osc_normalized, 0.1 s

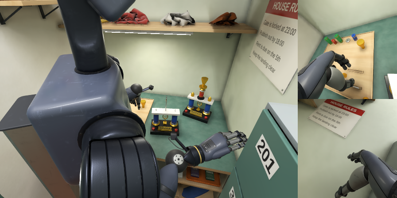R 469 -84 1138, 84 -2 -54, 54 -2 84, 96, tips 15 -12 123, 21 106 124, 4 106 125, -13 107 122, -28 104 102. L 250 504 962, 9 -2 -100, 10 -100 3, 33, tips 15 -23 125, 24 -71 125, 6 -71 125, -10 -40 66, -22 -39 60. Base. Camera 78 -361 1602, 24 80 -55, 96 -29 -1

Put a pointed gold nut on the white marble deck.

[0.000, 0.000, 0.000, 0.000, 0.000, 0.000, -1.00, 0.000, 0.000, 0.000, 0.000, 0.000, 0.000, 0.000, 0.000, 0.000, 0.000, 0.000, 0.000, 0.000, 0.000, 0.000, -0.114, 0.067, -0.049, 0.000, 0.029, 0.083, 0.31, 0.000, 0.000, 0.000, 0.000, 0.000, 0.000, 0.000, 0.000, 0.000, 0.000, 0.000, 0.000, 0.000, 0.000, 0.000, 0.000, 0.000, 0.000]
